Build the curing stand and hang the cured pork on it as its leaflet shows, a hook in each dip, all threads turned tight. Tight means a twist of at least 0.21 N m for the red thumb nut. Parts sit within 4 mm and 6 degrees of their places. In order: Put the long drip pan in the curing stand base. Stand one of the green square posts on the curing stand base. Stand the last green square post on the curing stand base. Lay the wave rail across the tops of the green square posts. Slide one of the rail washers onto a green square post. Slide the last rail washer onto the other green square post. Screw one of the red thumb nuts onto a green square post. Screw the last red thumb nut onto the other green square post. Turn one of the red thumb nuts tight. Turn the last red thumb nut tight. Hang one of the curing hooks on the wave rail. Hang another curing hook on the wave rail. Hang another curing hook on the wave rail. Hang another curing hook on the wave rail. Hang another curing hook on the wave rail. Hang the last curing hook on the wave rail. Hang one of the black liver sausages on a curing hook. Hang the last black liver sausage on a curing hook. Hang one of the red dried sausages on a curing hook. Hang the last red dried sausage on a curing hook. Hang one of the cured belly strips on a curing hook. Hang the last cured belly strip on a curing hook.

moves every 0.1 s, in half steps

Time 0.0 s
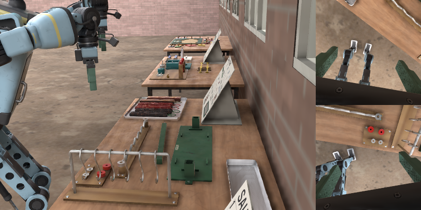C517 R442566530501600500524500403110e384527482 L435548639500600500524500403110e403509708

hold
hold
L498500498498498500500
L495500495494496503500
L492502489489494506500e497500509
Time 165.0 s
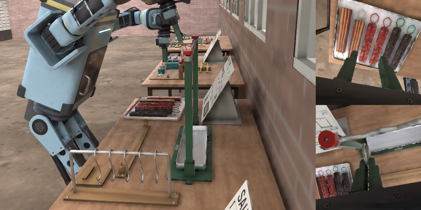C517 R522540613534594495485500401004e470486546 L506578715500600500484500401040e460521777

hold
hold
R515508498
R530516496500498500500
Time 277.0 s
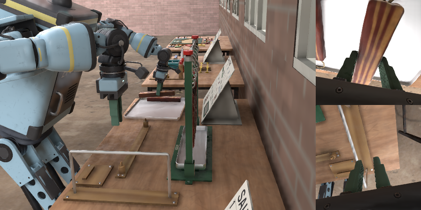C517 R469579471501600499485499401020e405525427 L496621707484599504480501402040e437533714

L504462400497500488500
L506462398497500488500
L506464396497500488500
L506466396497500488500
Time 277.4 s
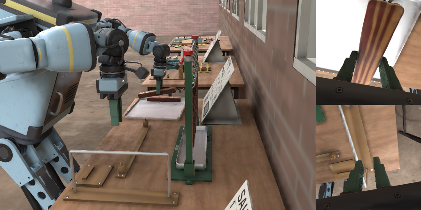C517 R469579471501600499485499401020e405525427 L497613684493600502480501402040e435532715

L506470394497500486500
L504474394495500484500
L504478394495500482500e532492493
L503482392495500480500e541490486
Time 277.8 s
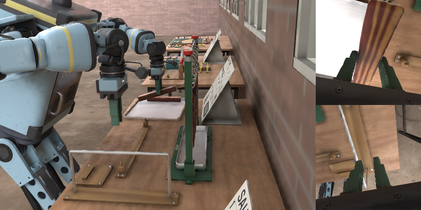C517 R469578471501600499485499401020e405525427 L497608661506600500481501402040e440531713

L505484390497500480500
L503490390497500480500
L503492390495500478500
L503496390493500476500
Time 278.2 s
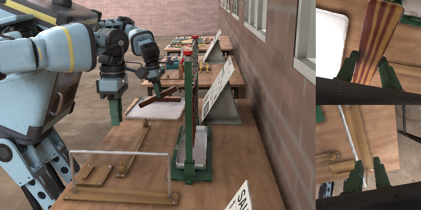C517 R469579471501600499485499401020e405525427 L498606638521598498481502402040e454531708

L503498390495498474500e584504448
L503500390495498474500e591508432
L503502390495500472500e591518422
L503502390495500472500e588526410
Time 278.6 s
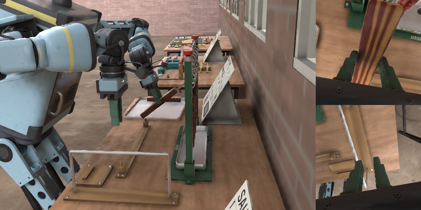C517 R469579471500600499485499401020e405525427 L498607614540591495482502402040e473533693

L503498390493500472500e580534399
L505494388493500472500e571538389
L505492390495500470500e563538381
L507490392495500470500e553534376
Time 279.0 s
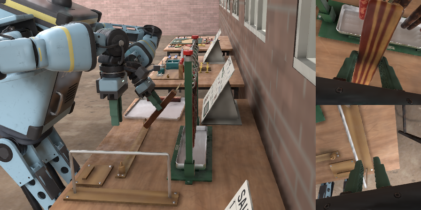C517 R469579471501600499485499401020e405525427 L499605590559580491483502402040e488541669

L507488390493500468500e541532374
L509486392493500468500e527530373
L509480392495500466500e517526375
L509480392495500466500e507522378
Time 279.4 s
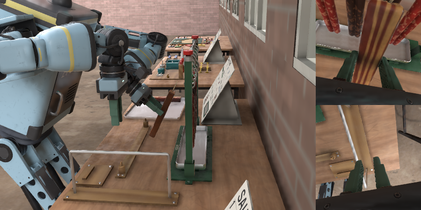C517 R469578471501600499485499401020e405525427 L501603570574566489483501401040e494547642

L509478392495500466500e497518380
L512478393495500466500e489512386
L512476393493500466500e481508389
L514476395493500466500e476506395
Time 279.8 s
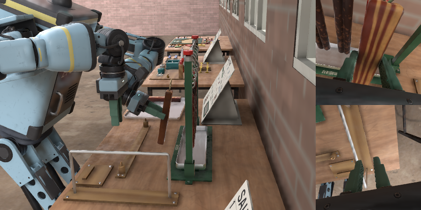C517 R469579471500600499485499401020e405525427 L503597543590542486484500401040e492550616

L524478403495502468500e472502411
L538482414497502474500e475498429
L550488444499500484500e486494461
L551496474500500492500e497494488
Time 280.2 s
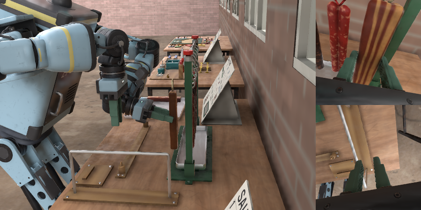C517 R469579471500600499485499401020e405525427 L511594527595526485485500401040e487551601

L536498492
hold
hold
hold
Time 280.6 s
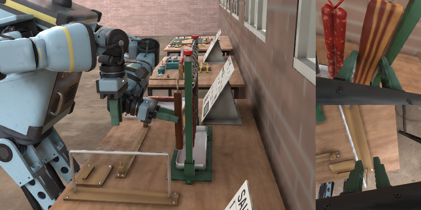C517 R469579471501600499485499401020e405525427 L514594527595526485484500401040e487550601

L518498501
L532498501
L538498500
L534502499502500502500
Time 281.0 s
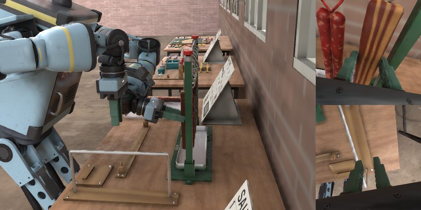C517 R469579471501600499485499401020e405525427 L520594526595526485484500401040e487550602

L526510497
L516520497500500500500e496506496
L506528500e494512492
L500530500e494516494
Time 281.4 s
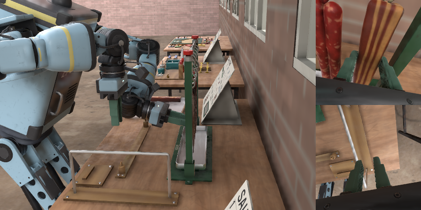C517 R469579471501600499485499401020e405525427 L523599526595527485484501401040e487551602

L498520500
hold
hold
hold
L500500502500500500512
